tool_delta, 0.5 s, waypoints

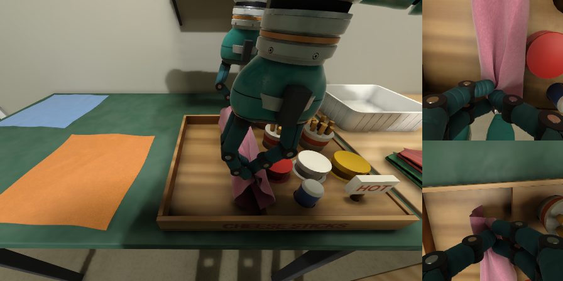R 58 164 348, -6 100 1, 100 6 -1, 0, tips 0 -5 143, 12 7 145, -12 6 145. L 59 173 146, -6 100 1, 100 6 0, 0, tips 0 5 142, 12 -7 144, -12 -7 144. Base. Head 0 40. Camera 273, 0 64 76, 100 0 0

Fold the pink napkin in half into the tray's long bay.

R500469522510500500500t500510495i500491496m500491496 L500469520510500500500t500490495i500508497m500509497 B500500500 E495500
